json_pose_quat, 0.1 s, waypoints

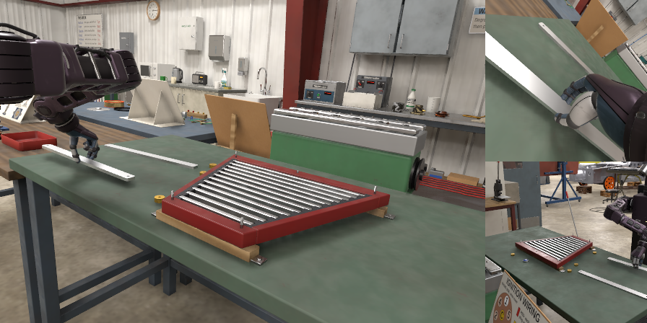R 488 122 35, 0 0 -100, 98 -19 0, 25, tips 13 20 104, 20 58 105, 6 58 105, -8 34 50, -18 33 45. Base. Camera -270 -681 335, 90 34 -27, 36 -93 7
{"arm": {"position": [0.488, 0.122, 0.035], "rotation": [0.001, -0.772, -0.636, 0.002], "gripper": 0.025, "thumb": [0.013, 0.020, 0.104], "index": [0.020, 0.058, 0.105], "middle": [0.006, 0.058, 0.105], "ring": [-0.008, 0.034, 0.050], "little": [-0.018, 0.033, 0.045]}, "base": [0.000, 0.000, 0.000]}

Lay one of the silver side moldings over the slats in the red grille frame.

{"arm": {"position": [0.488, 0.122, 0.080], "gripper": 0.010, "thumb": [0.014, 0.041, 0.098], "index": [0.018, 0.046, 0.102], "middle": [0.005, 0.048, 0.102], "ring": [-0.008, 0.034, 0.049], "little": [-0.017, 0.033, 0.045]}, "base": [0.000, 0.001, 0.000]}
